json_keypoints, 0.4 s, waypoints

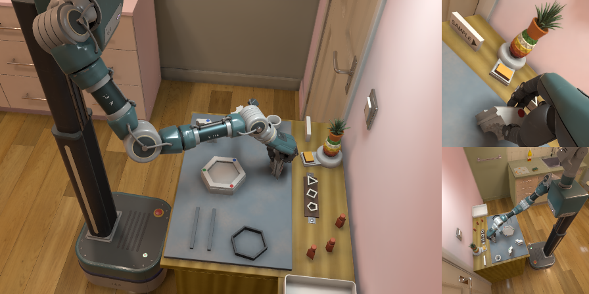R 622 -32 73, 0 1 -100, 96 29 0, 24, tips 15 27 124, 24 66 125, 7 66 125, -10 40 66, -21 39 59. Base. Camera 570 -993 1178, -10 66 -75, 98 17 2
{"arm": {"points": [621.7, -33.2, 192.7, 600.9, -38.7, 72.6, 643.2, -26.0, 72.8], "thumb": [15.2, 27.1, 124.4], "index": [23.8, 66.0, 125.4], "middle": [6.6, 66.4, 125.4], "ring": [-9.9, 40.1, 66.4], "little": [-21.2, 39.5, 59.5]}, "base": [0.0, 0.0, 0.000]}

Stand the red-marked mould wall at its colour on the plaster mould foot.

{"arm": {"points": [621.6, -33.2, 193.1, 612.5, -35.7, 73.0, 633.0, -29.3, 73.2], "thumb": [15.2, 32.5, 124.4], "index": [23.8, 57.7, 125.4], "middle": [6.6, 58.2, 125.5], "ring": [-10.0, 40.2, 66.8], "little": [-20.6, 38.6, 60.2]}, "base": [-0.3, 0.5, 0.000]}
